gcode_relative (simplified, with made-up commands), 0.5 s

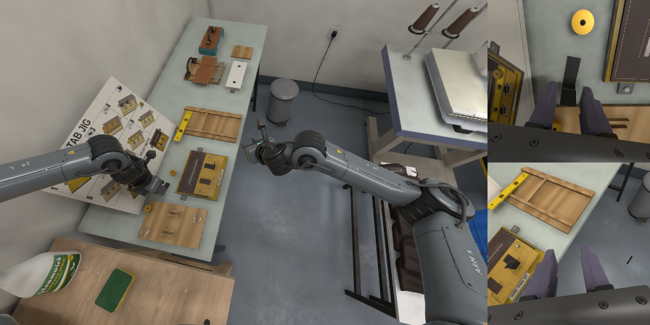R 554 -6 969, 61 36 -71, 51 -86 0, 34. L 402 338 864, 0 0 -100, -32 -95 0, 33. Base. Camera 220 2 1550, 41 2 -91, 4 -100 0

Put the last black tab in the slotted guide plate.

T2 G91 G1 X-0.1 Y-0.4 Z-26.2
